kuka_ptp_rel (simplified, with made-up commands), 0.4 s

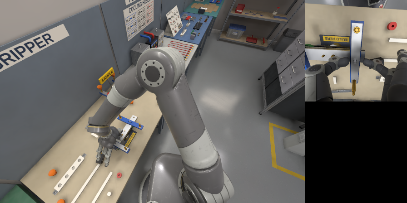R joints -38 40 39 118 -54 43 -68, 209 441 954, 0 -1 -100, -96 29 0, 36, tips 0 -31 158, 30 118 163, 0 28 160, -30 118 163. Torso joints 865. Base. Camera 13 169 1725, 59 10 -80, 17 -99 0

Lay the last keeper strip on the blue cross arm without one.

PTP_REL {A1 0.61, A2 -1.00, A3 0.66, A4 0.22, A5 0.91, A6 0.68, A7 -0.08}
GRIP(36.5)
SET_index({index_x 0.0, index_y 1.5, index_z -1.4})
SET_ring({ring_x 0.0, ring_y 2.2, ring_z -2.0})
